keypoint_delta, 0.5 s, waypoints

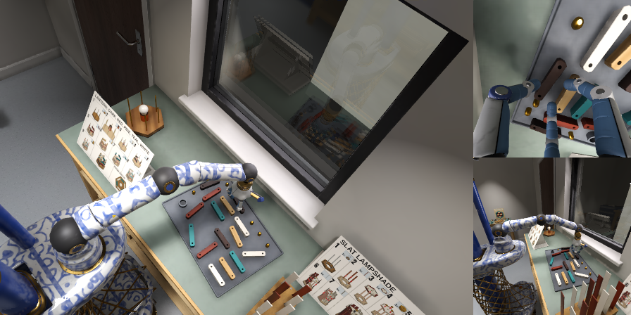R 213 1364 659, 0 100 1, -87 1 -50, 44, tips 0 -30 146, 26 15 146, -26 15 147. Base. Camera 1423, 13 83 54, 99 -15 0

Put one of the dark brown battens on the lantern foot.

R501517501490501491511500508t500506500i496497500m506498500 B500500500
